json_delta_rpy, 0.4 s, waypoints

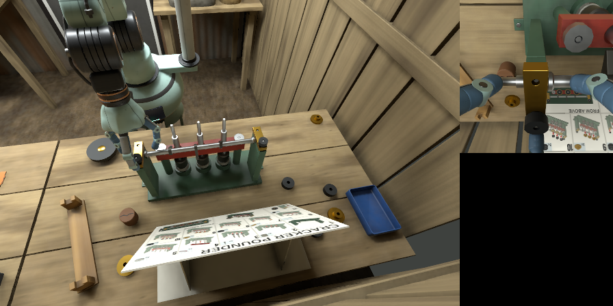R 396 39 211, 24 1 -97, 49 86 13, 77, tips 0 -46 146, 40 23 147, -40 23 147. Base. Camera 754 192 685, -55 14 -82, 19 98 4

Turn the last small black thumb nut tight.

{"arm": {"position": {"x": 9.3, "y": -0.1, "z": 10.8}, "rotation": {"roll": 0.1, "pitch": 10.2, "yaw": 0.0}, "grip": 0.43, "thumb": {"thumb_x": 0.0, "thumb_y": 8.3, "thumb_z": 0.0}, "index": {"index_x": -7.5, "index_y": -3.6, "index_z": 0.0}, "middle": {"middle_x": 6.5, "middle_y": -4.6, "middle_z": 0.0}}, "base": {"forward": 0.1, "left": 0.0, "turn_left": 0.0}}
